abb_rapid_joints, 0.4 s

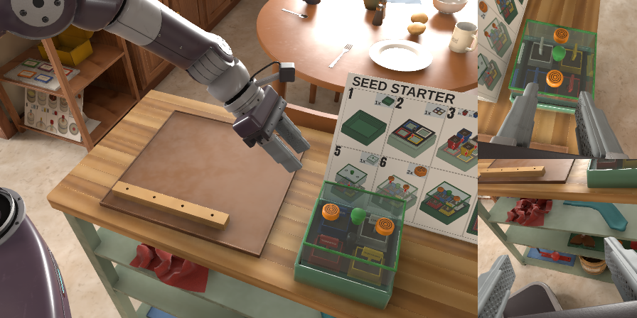R joints 53 47 15 129 65 55 -8, 290 -217 1024, 33 80 -50, 92 -40 -4, 94. L joints 11 7 63 65 -112 -38 -110, 559 157 1101, 49 -49 -72, -70 -71 0, 41. Torso joints 832. Base. Camera 284 -286 1609, 25 66 -71, 92 -39 -4
T_ROB_R: MoveAbsJ [53.0,46.7,14.7,128.8,65.1,55.1,-8.3], vmax, fine, tool0;
T_ROB_R: g_MoveTo 94.0;
T_ROB_L: MoveAbsJ [11.2,7.5,63.0,65.0,-112.1,-38.2,-109.5], vmax, fine, tool0;
T_ROB_L: g_MoveTo 40.5;
Set_torso [831.7];
Set_base [0.0,0.0,0.0];

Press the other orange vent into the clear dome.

Stop;
